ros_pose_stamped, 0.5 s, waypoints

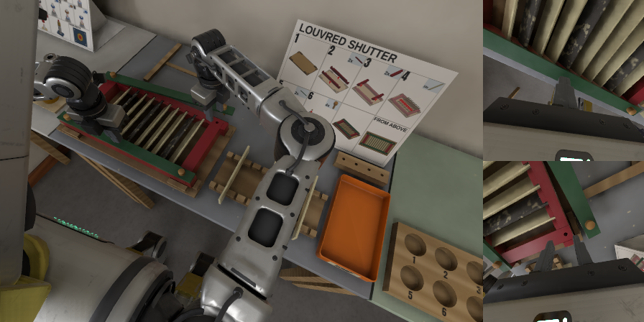R 513 -30 961, 1 0 -100, 96 -29 1, 36. L 340 187 948, 0 0 -100, 16 -99 0, 0. Base. Camera 127 -220 1486, 45 11 -89, 34 -94 6
right_pose: {position: {x: 0.5133, y: -0.0300, z: 0.9611}, orientation: {x: 0.803, y: 0.596, z: 0.003, w: 0.002}}
right_gripper: {position: 0.0364}
left_pose: {position: {x: 0.3400, y: 0.1873, z: 0.9477}, orientation: {x: -0.997, y: -0.081, z: -0.001, w: 0.000}}
left_gripper: {position: 0.0000}
base: {forward: 0.0000, left: 0.0000, turn_left: 0.000}

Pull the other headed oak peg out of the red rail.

right_pose: {position: {x: 0.3182, y: -0.0137, z: 0.9551}, orientation: {x: 0.942, y: 0.335, z: 0.004, w: 0.000}}
left_pose: {position: {x: 0.3401, y: 0.1873, z: 0.9477}, orientation: {x: -0.997, y: -0.081, z: -0.002, w: 0.001}}
base: {forward: -0.0002, left: -0.0001, turn_left: 0.000}
